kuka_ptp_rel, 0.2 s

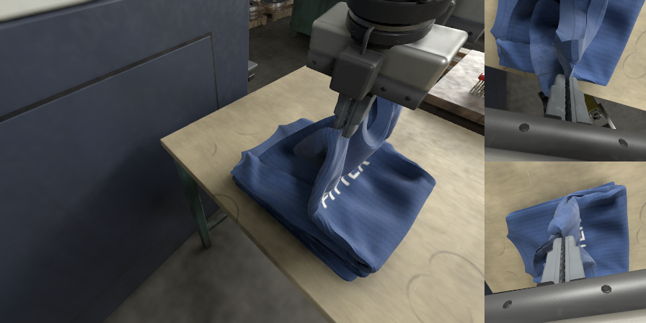R joints 104 50 -83 91 -85 105 90, 479 -272 1069, 7 -3 -100, -75 -66 -3, 3. L joints 122 -5 -95 89 -65 78 48, 346 -132 1069, 14 -11 -98, -69 -72 -2, 3. Torso joints 386. Base. Head 0 49. Camera 118 0 1256, 66 0 -75, 0 -100 0

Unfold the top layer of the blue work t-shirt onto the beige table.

R: PTP_REL {A1 1.69, A2 1.38, A3 -1.14, A4 1.40, A5 2.22, A6 -0.35, A7 -0.04}
R: GRIP(0.8)
L: PTP_REL {A1 0.34, A2 -0.42, A3 0.84, A4 -0.45, A5 -0.39, A6 -0.64, A7 -0.25}
L: GRIP(2.1)
